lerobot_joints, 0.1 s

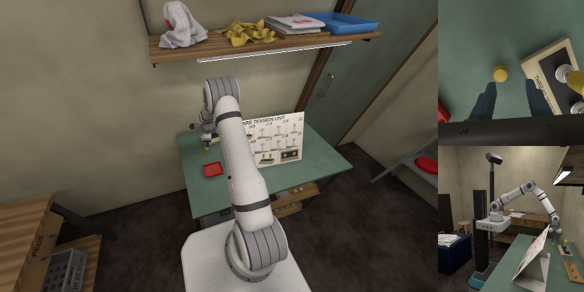R joints 2 53 90 0 30 -75, 686 -19 70, 13 0 -99, 95 -28 13, 40. Torso joints 579. Base. Head -18 48. Camera -1 126 809, 64 -21 -74, -31 -95 0
{"j1.pos": 1.8, "j2.pos": 52.7, "j3.pos": 89.8, "j4.pos": 0.3, "j5.pos": 29.9, "j6.pos": -75.5, "grip.pos": 37, "t1.pos": 578.9, "forward.pos": 0.0, "left.pos": 0.0, "turn_left.pos": 0.0, "pan.pos": -17.9, "tilt.pos": 47.9}

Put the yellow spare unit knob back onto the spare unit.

{"j1.pos": 1.1, "j2.pos": 54.3, "j3.pos": 87.4, "j4.pos": -0.1, "j5.pos": 34.7, "j6.pos": -82.5, "grip.pos": 37, "t1.pos": 578.9, "forward.pos": 0.1, "left.pos": 0.0, "turn_left.pos": 0.0, "pan.pos": -17.8, "tilt.pos": 47.9}
